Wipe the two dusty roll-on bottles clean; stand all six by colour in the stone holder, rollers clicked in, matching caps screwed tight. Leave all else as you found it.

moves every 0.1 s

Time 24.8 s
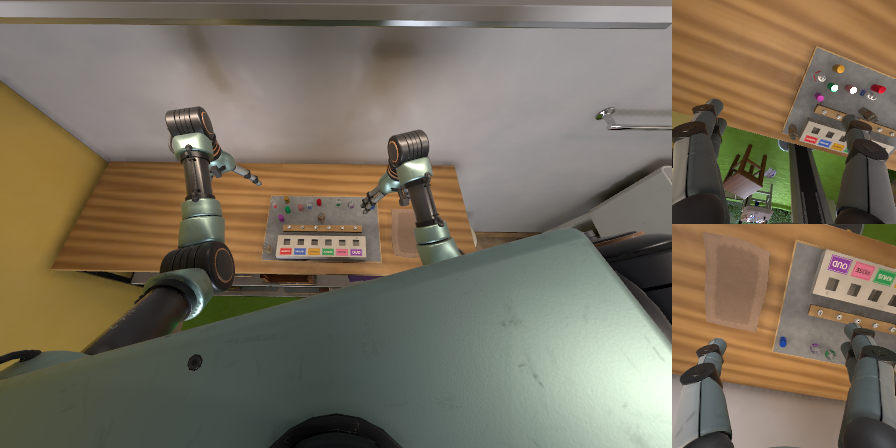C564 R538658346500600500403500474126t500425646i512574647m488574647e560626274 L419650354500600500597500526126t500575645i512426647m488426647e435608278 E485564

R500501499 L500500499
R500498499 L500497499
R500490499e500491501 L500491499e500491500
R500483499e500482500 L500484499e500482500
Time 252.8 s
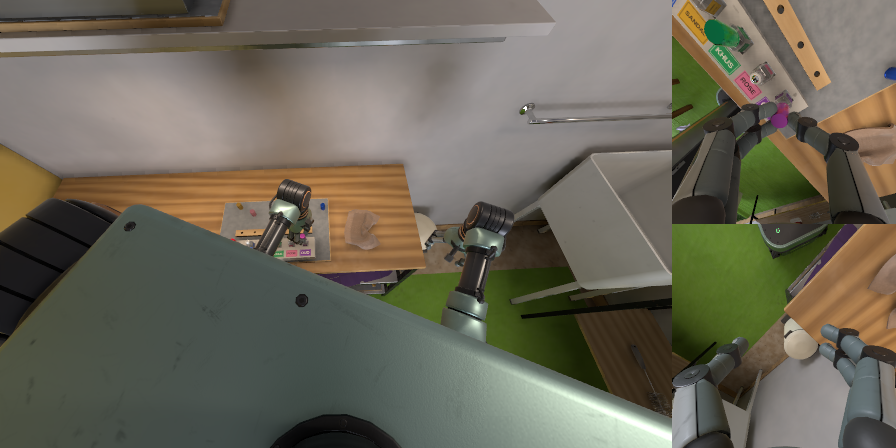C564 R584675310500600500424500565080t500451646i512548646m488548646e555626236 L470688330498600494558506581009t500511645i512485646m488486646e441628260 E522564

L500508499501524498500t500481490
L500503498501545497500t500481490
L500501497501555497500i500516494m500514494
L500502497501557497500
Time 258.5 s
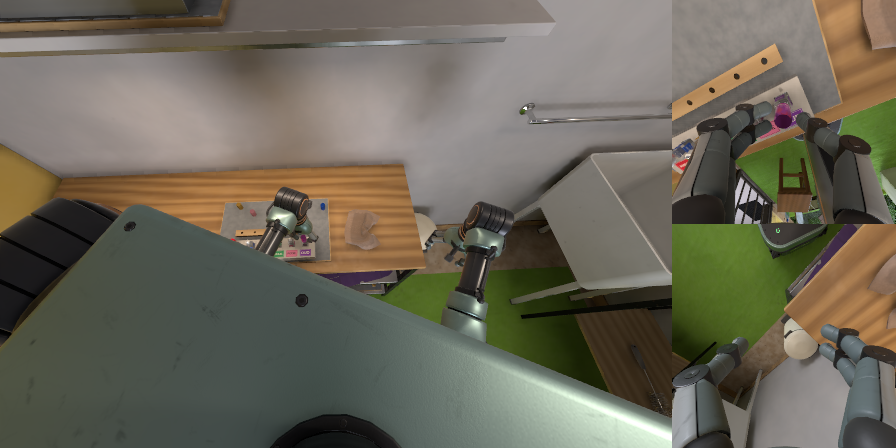C564 R584675310500600500424500565080t500451646i512548646m488548646e555626236 L470690329500600500594500466027t500522646i512479647m488479647e440628256 E522564

L500501500500443500500
L500501500500443501500
L500500500500442501500
L500500499500442500500
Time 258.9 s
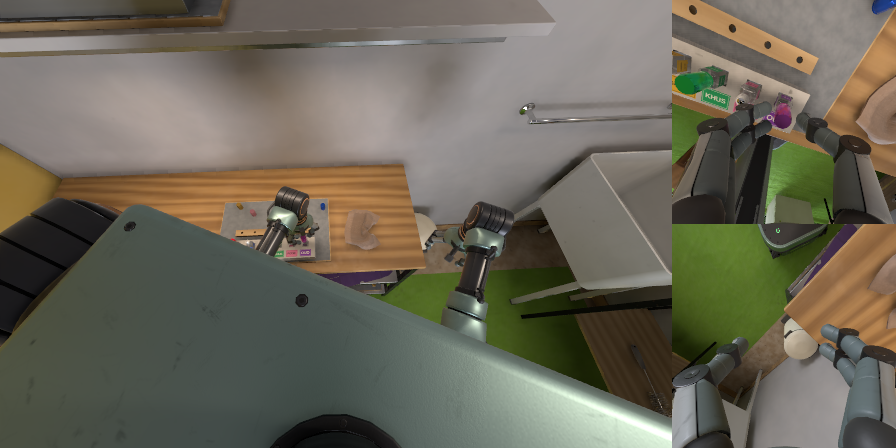C564 R584675310500600500424500565080t500451646i512548646m488548646e555626236 L470690329500600500588500548027t500522646i512479647m488479647e440628256 E522564

L499501499500444500500
L499501499500462500500
L500501500500484500500
hold
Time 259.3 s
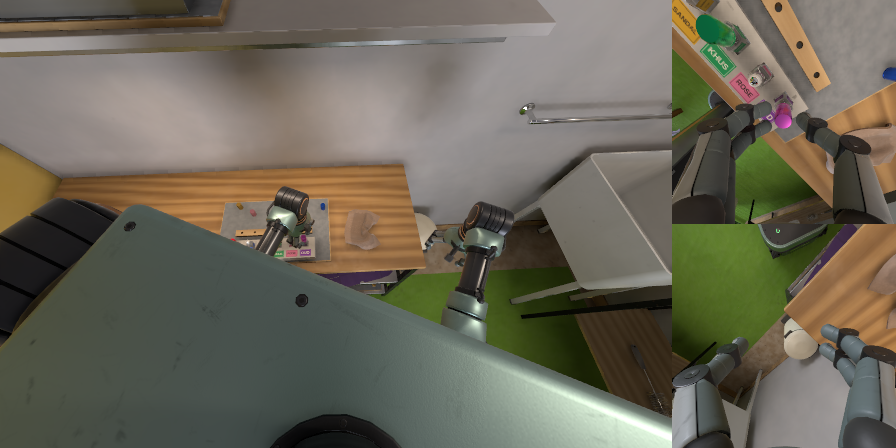C564 R584675310500600500424500565080t500451646i512548646m488548646e555626236 L470690330500600500558500582027t500522646i512479647m488479647e440628256 E522564

hold
Lt500497500i500502500m500502500
Lt500495500i500505500m500505500
L500500499501501500500t500495500
L500500499501505500500t500495500i500505500m500505500
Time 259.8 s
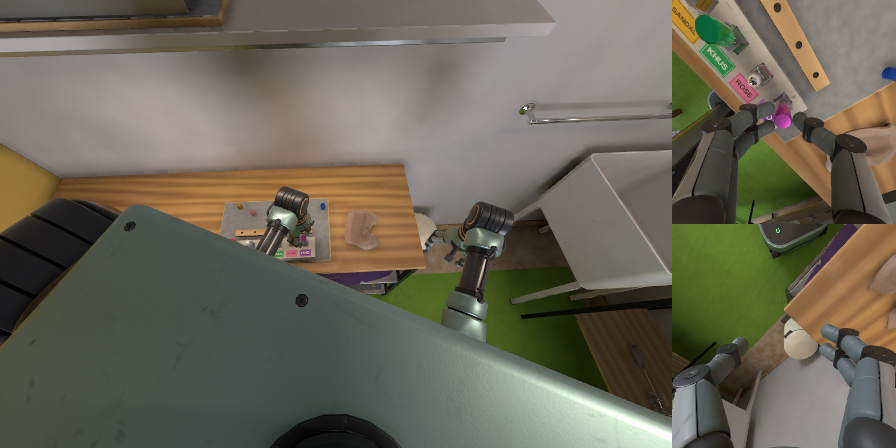C564 R584675310500600500424500565080t500451646i512548646m488548646e555626236 L470690329500600500559500581018t500518646i512483647m488483647e440628256 E522564

L500501499500525500500t500495500i500505500m500505500
L500501499500546500500t500495500i500505500m500505500
L500501499500556500500t500495500i500505500m500505500
L499501499500559500500t500499500i500501500m500501500
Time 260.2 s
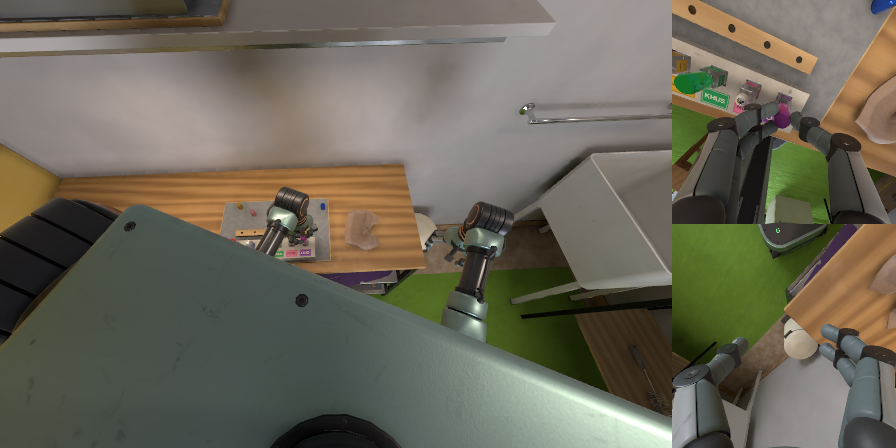C564 R584675310500600500424500565080t500451646i512548646m488548646e555626236 L470690329500600500596500528011t500515646i512486647m488486647e440628256 E522564

L499501499500559500500t500492496i500506497m500506497
L499501498500559500500t500484492i500511495m500511495
L500502498500558500500t500478489i500516493m500516493
L500501499500559500500
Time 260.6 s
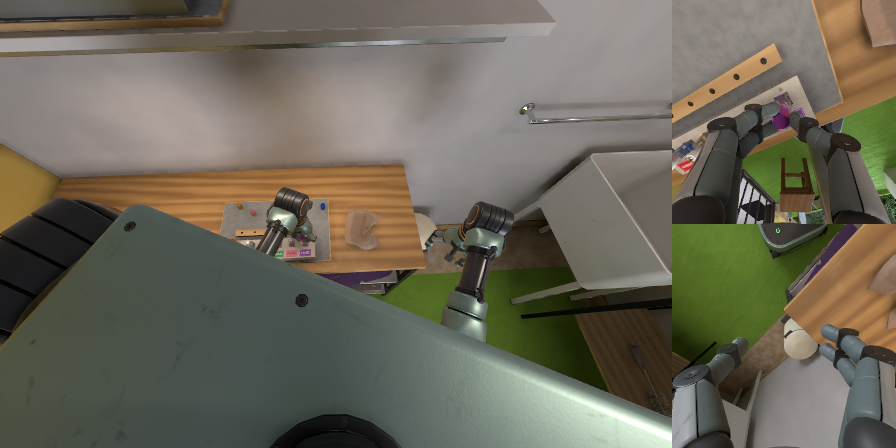C564 R584675310500600500424500565080t500451646i512548646m488548646e555626236 L470690329500600500589500455008t500513645i512487646m488487646e440628255 E522564

L500501499500558500500m500516493
L499501499500558500500
L499501499500558500500
L499501500500558500500
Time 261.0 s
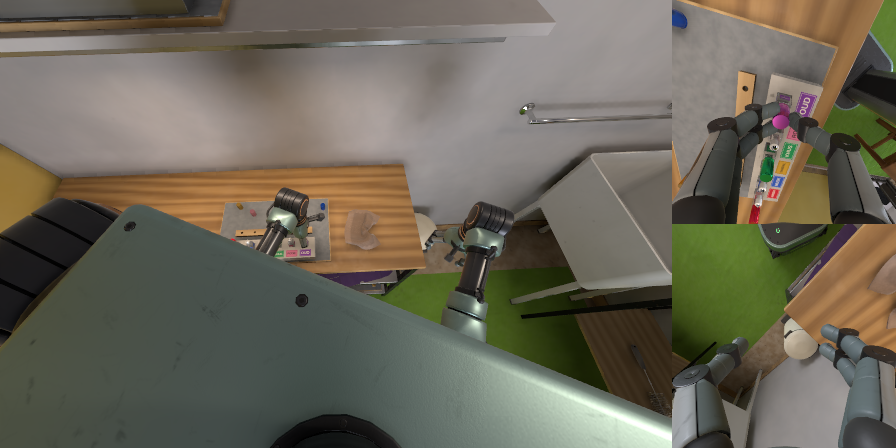C564 R584675310500600500424500565080t500451646i512548646m488548646e555626236 L469690329500600500514500401008t500512645i512488646m488487646e440628255 E522564

L499501500500558500500
L499501500500558500500
L500501499500558500500
L500501499500558500500
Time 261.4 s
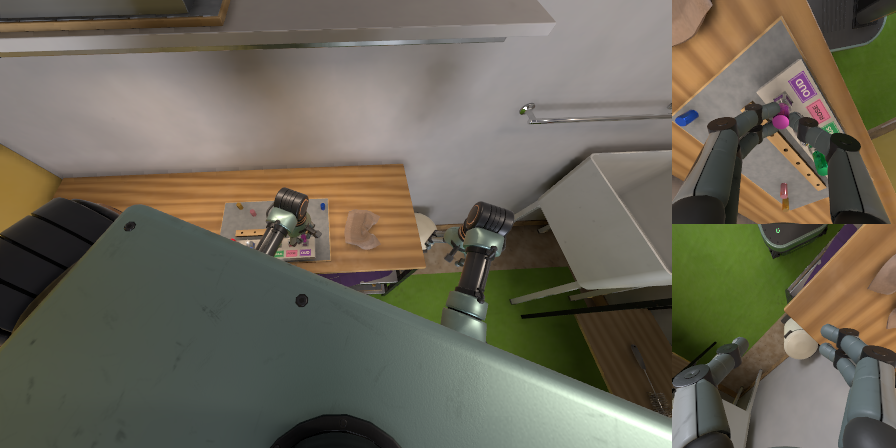C564 R584675310500600500424500565080t500451646i512548646m488548646e555626236 L469690329500600500434500425008t500512645i512488646m488487646e440628255 E522564

L500501500500557500500
L499501500500557500500
L499501500500558500500
L500501500500557500500
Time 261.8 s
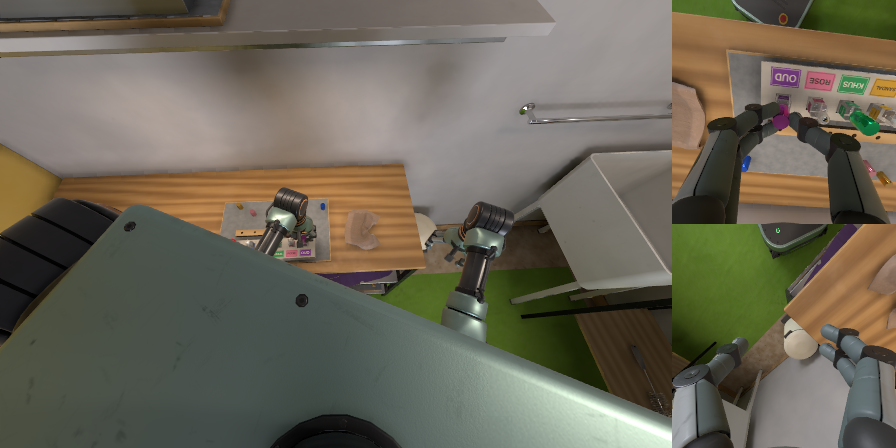C564 R584675310500600500424500565080t500451646i512548646m488548646e555626236 L469690329500600500401500489008t500512645i512488646m488487646e439628256 E522564

L500501500500557500500
L500501500500559500500
L500501500500559500500
L500501500500558500500
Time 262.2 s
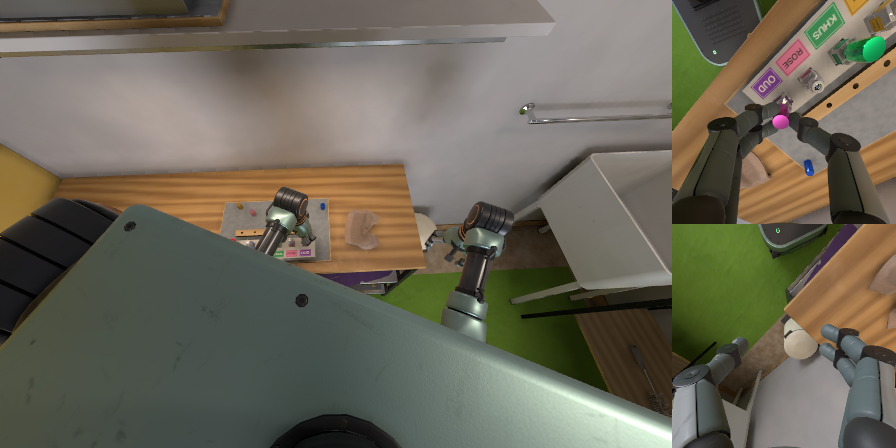C564 R584675310500600500424500565080t500451646i512548646m488548646e555626236 L469690329500600500434500575008t500512645i512488646m488487646e439628256 E522564

L500501499500559500500
L500501499500557500500
L500501499501557500500
L500501499501540500500
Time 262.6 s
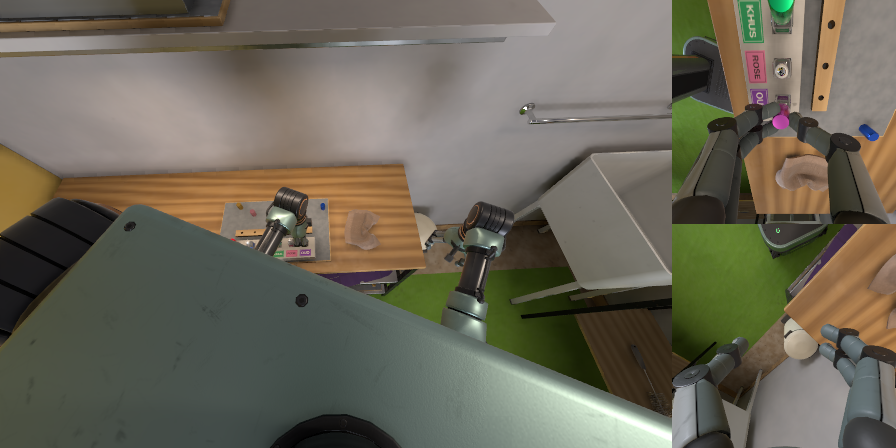C564 R584675310500600500424500565080t500451646i512548646m488548646e555626236 L469690329500600500509500600008t500512645i512488646m488487646e439628256 E522564

hold
L500501500500503500500t500485493i500511495m500513494
Lt500487494i500510496m500512495
hold
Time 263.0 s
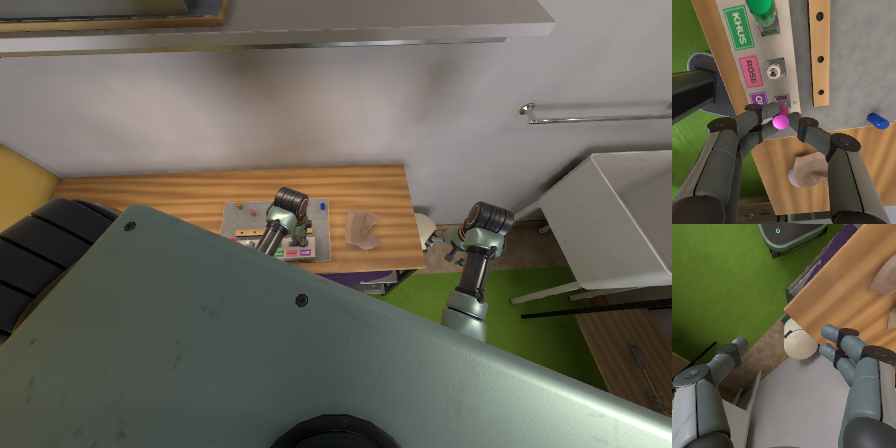C564 R584675310500600500424500565080t500451646i512548646m488548646e555626236 L469690330500600500516500599008t500512645i512488646m488487646e439628256 E522564

L500501499t500492497i500506498m500507498
Lt500499500i500501500m500501500
Lt500501500i500499500m500499500
Lt500502500i500498500m500497500
L500501499500489500500t500503500i500496500m500496500
L500501499500467500500t500506500i500493500m500493500
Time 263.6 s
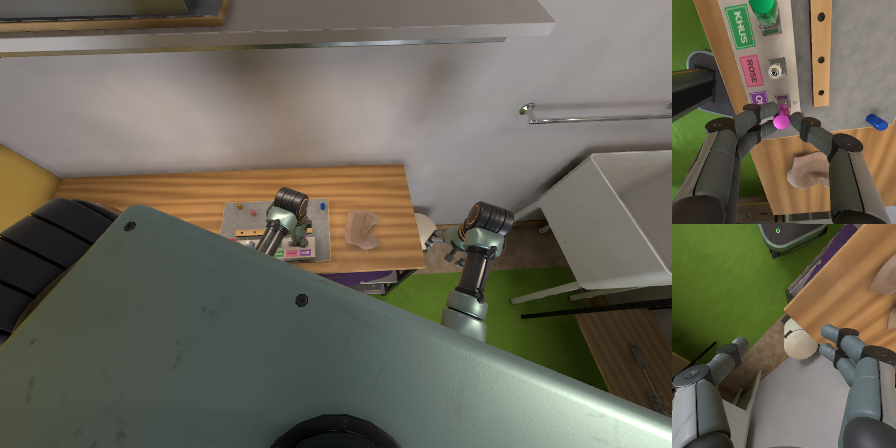C564 R584675310500600500424500565080t500451646i512548646m488548646e555626236 L469690329500600500510500599014t500516646i512485646m488484647e440628256 E522564

L499501499500450500500t500507500i500493500
L499500499500443500500t500505500i500496500m500496500
L499500500500442500500
L499500500500442500500
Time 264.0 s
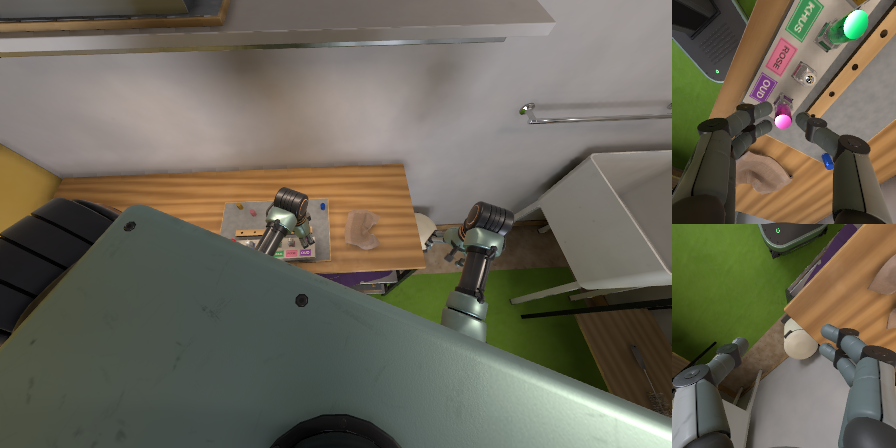C564 R584675310500600500424500565080t500451646i512548646m488548646e555626236 L469690329500600500437500578026t500522646i512479646m488479647e439628256 E522564

L500501499500442500500
L500501499500442500500
L500501498500441500500
L500500499500441500500
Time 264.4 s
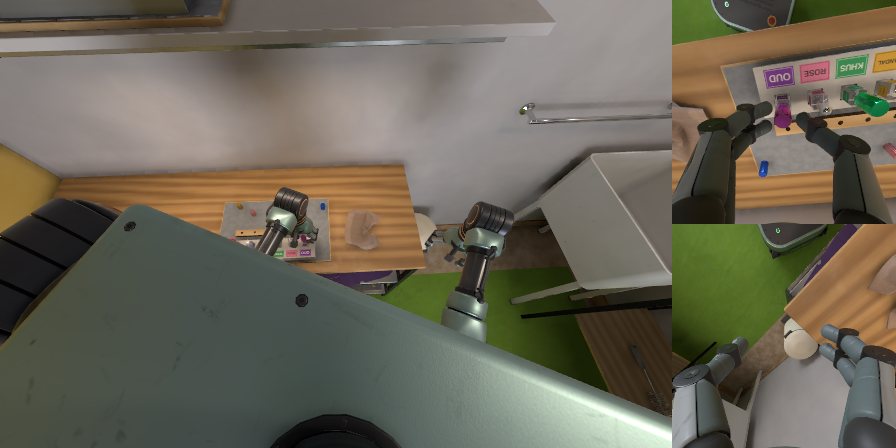C564 R584675310500600500424500565080t500451646i512548646m488548646e555626236 L469690329500600500400500503026t500522646i512479646m488479647e439628256 E522564

L500500499500442500500
L500500499500443500500
L500501499500444500500
L500501499500461500500
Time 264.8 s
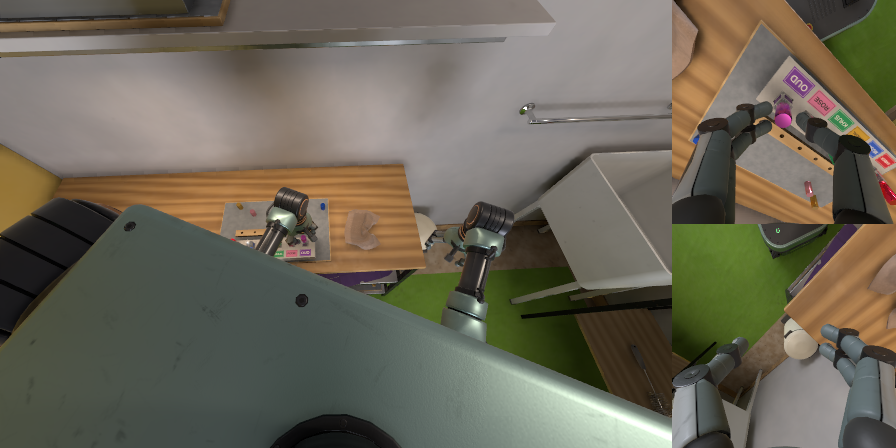C564 R584675310500600500424500565080t500451646i512548646m488548646e555626236 L469690329500600500431500428026t500522646i512479646m488479647e440628256 E522564

L500501499500483500500
hold
hold
Lt500497500i500502500m500503500
Lt500494500i500505500m500505500
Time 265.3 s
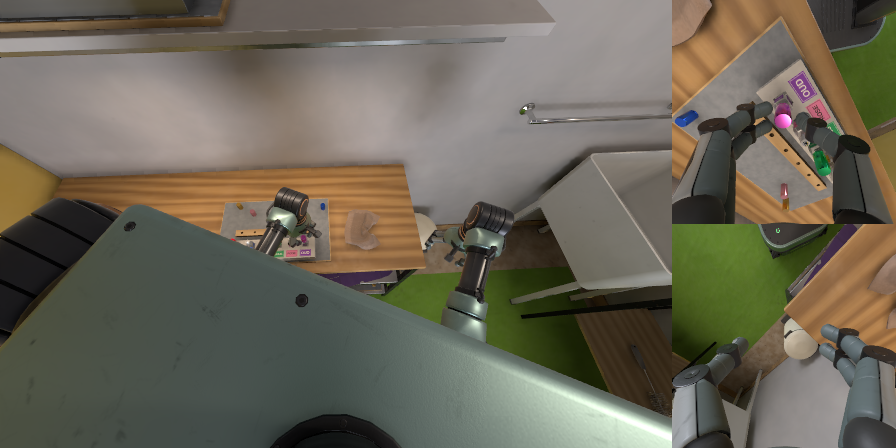C564 R584675310500600500424500565080t500451646i512548646m488548646e555626236 L469690329500600500442499418024t500521646i512480646m488480647e440628256 E522564

hold
Lt500494500i500505500m500505500
Lt500494500i500505500m500505500
Lt500494500i500505500m500505500
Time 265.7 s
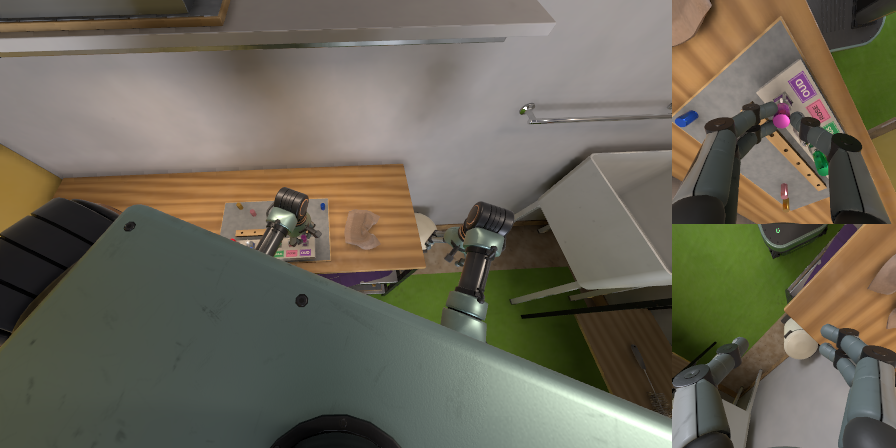C564 R584675310500600500424500565080t500451646i512548646m488548646e555626236 L469690329500600500442499418012t500514646i512485647m488485647e440628256 E522564

Lt500499500i500505500m500502500
Lt500490495i500507497m500507497
Lt500479489i500515493m500516493
Lt500469481i500522488m500523488
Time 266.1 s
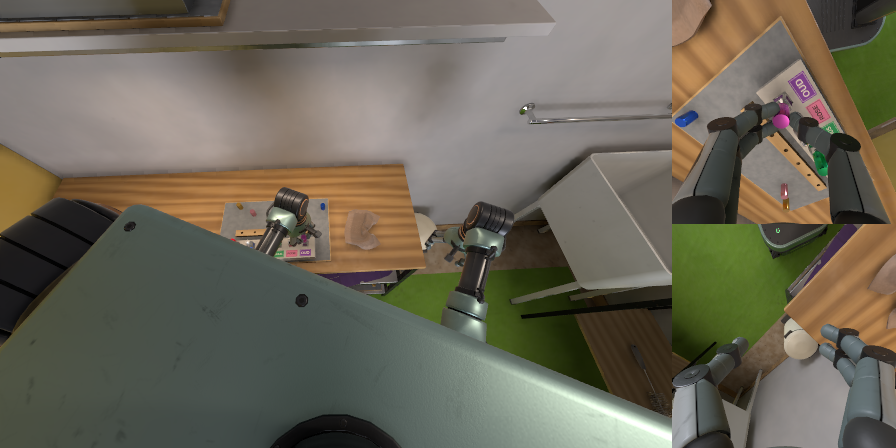C564 R584675310500600500424500565080t500451646i512548646m488548646e555626236 L469690329500600500442499418008t500512645i512487646m488487646e440628256 E522564

Li500522489m500523489
Li500523489m500523489
Lt500472483i500523488
Li500524488
hold
L500500499500501500500
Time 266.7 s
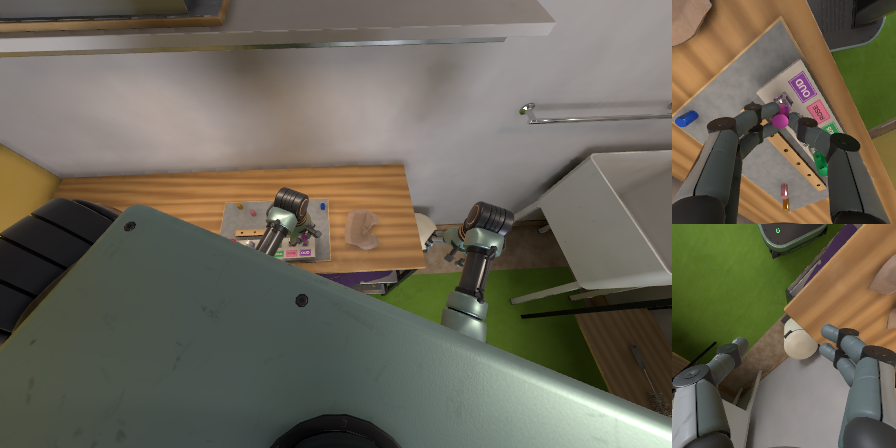C564 R584675310500600500424500565080t500451646i512548646m488548646e555626236 L469690329500600500442500418007t500511644i512487646m488488646e440628256 E522564

L499500499501519500500
L499501499501542500500
L499501500500555500500
L500501500500558500500
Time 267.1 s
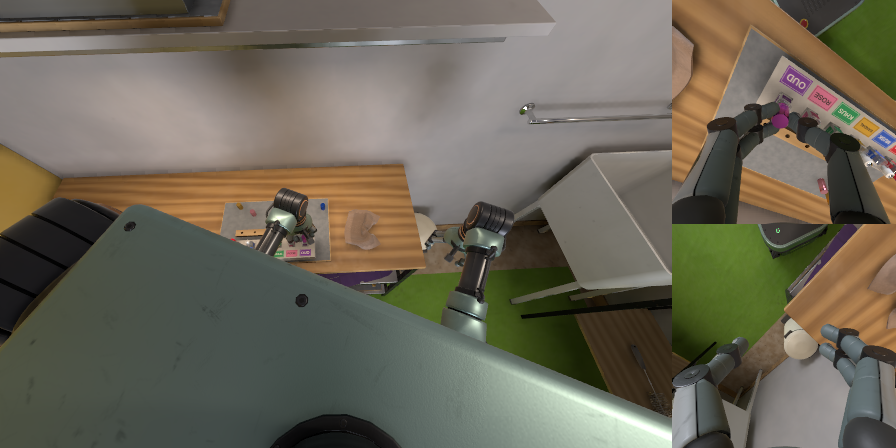C564 R584675310500600500424500565080t500451646i512548646m488548646e555626236 L469690329500600500410500456007t500511644i512487646m488488646e439628255 E522564

L500501500500559500500
L500501500500559500500
L500501500500558500500
L500501500500558500500
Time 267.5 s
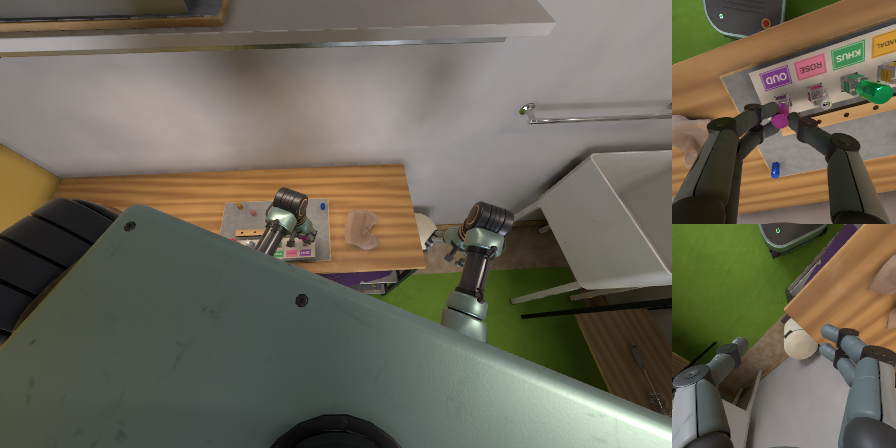C564 R584675310500600500424500565080t500451646i512548646m488548646e555626236 L469690329500600500408500539006t500511644i512487646m488488646e439628256 E522564

L500501500500548501500
L500501499501526501500
hold
L499501499500501500500t500473484i500526487m500519491
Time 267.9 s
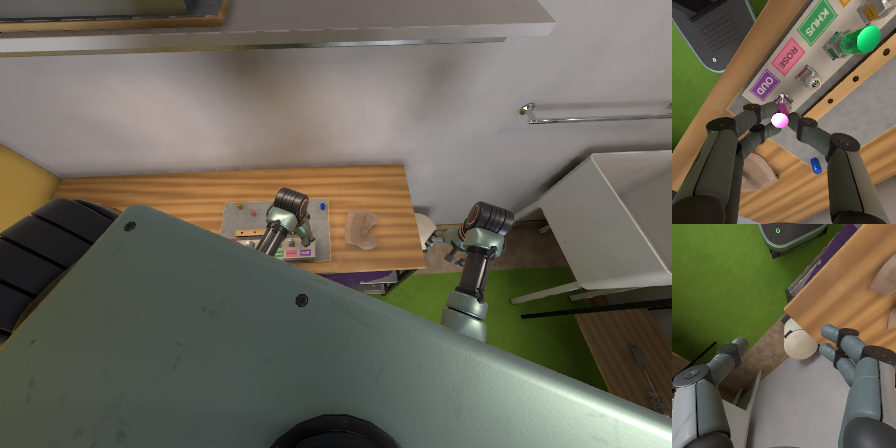C564 R584675310500600500424500565080t500451646i512548646m488548646e555626236 L469690329500600500433500574006t500511644i512486646m488490645e439628256 E522564

hold
Lt500475486i500524488m500516492
Lt500473484i500526487m500518491
Lt500478488i500521490m500515493
Lt500491496i500509497m500506498
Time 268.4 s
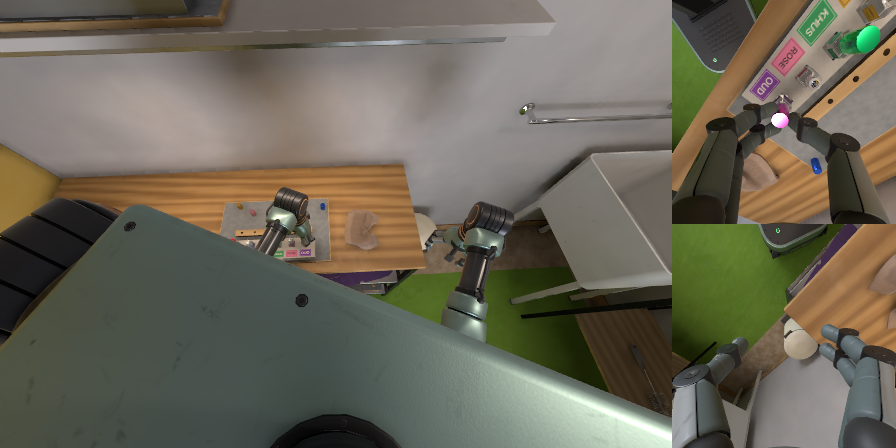C564 R584675310500600500424500565080t500451646i512548646m488548646e555626236 L469690329500600500433500574006t500511644i512486646m488490645e439628256 E522564

Lt500501500i500499500m500499500
Lt500502500i500498500m500498500
Lt500503500i500498500m500496500
Lt500504500i500497500m500495500
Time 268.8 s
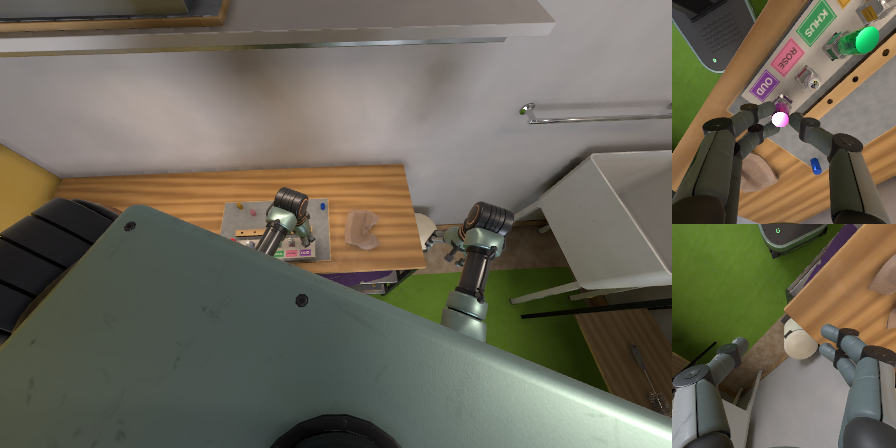C564 R584675310500600500424500565080t500451646i512548646m488548646e555626236 L469690329500600500433500574012t500514645i512483647m488488646e439628256 E522564

Lt500511500i500491499m500487500
Lm500486501
Lt500508501i500495500m500491501
Lm500497501
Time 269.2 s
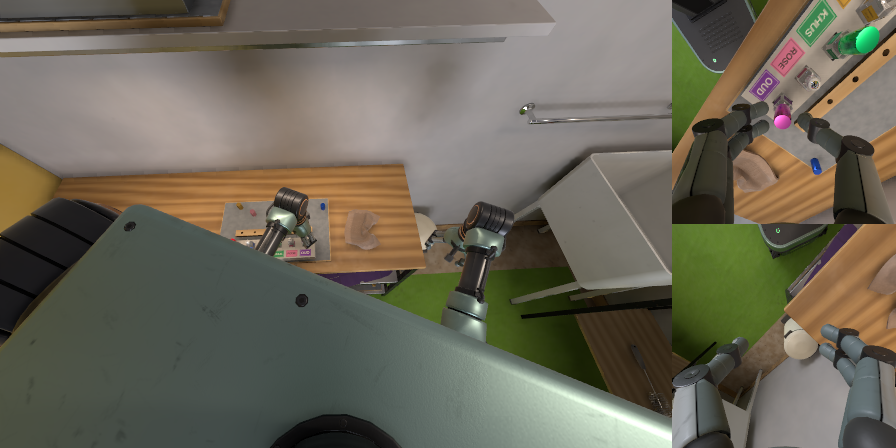C564 R584675310500600500424500565080t500451646i512548646m488548646e555626236 L469690329500600500433500574033t500525646i512475647m488476647e439628256 E522564

hold
Li500501500
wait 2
L500499499
L501489500500498500500
L501479503500494500500
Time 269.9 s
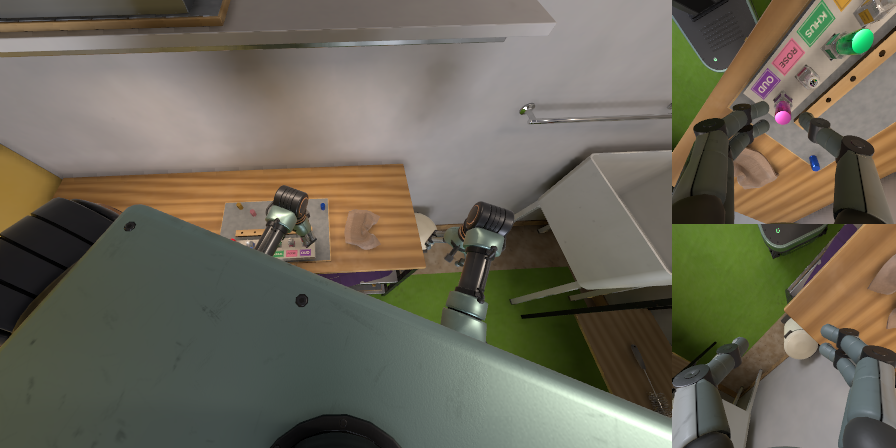C564 R584675310500600500424500565080t500451646i512548646m488548646e555626236 L469688329500600500432500574032t500525646i512476647m488476647e439628256 E522564

L505480513500478500500
L509487523500461500500
L511494530500450500500
L511499531500448500500
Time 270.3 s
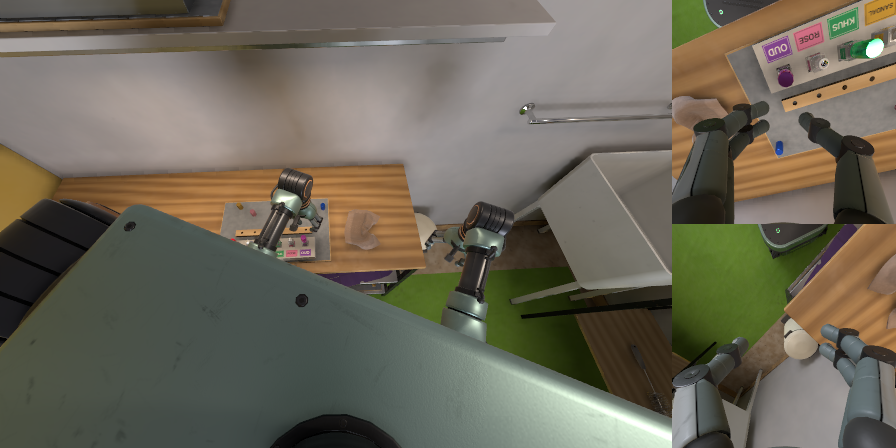C564 R584675310500600500424500565080t500451646i512548646m488548646e555626236 L473682340500600500403500523032t500525646i512476647m488476647e443628265 E522564

L511501530500448500500
L512500530500448499500
L512500530501447499500
L511501530501447500500
